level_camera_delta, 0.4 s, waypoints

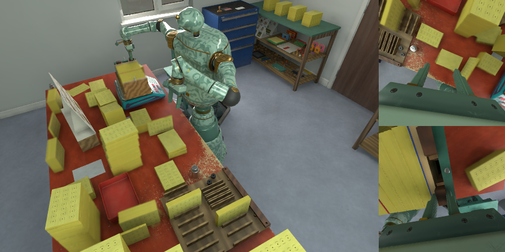R -526 881 1814, 2 100 -4, -40 4 92, 22. L -113 746 984, -20 97 -16, -62 0 78, 58. Base. Camera 1156, -3 68 73, 100 4 0

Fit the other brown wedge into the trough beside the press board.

R500510498499500500515 L500500500 B500500499
